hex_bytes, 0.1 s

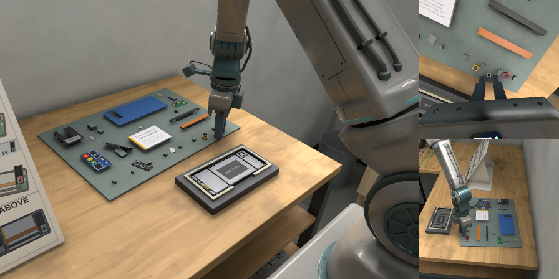R 56 459 715, 0 100 0, 23 0 97, 16. Camera 479, 4 56 83, 100 -7 0

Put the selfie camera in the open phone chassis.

8007FF8007F7809800FF9
